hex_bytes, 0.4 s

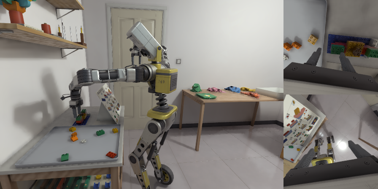R -52 37 1388, 0 100 0, 54 0 84, 110. L -479 407 957, 0 100 0, -2 0 100, 60. Base. Camera 503, 0 25 97, 100 -1 0

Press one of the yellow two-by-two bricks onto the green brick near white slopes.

80080080080080080000084557A81E7FD806B498F7800800800
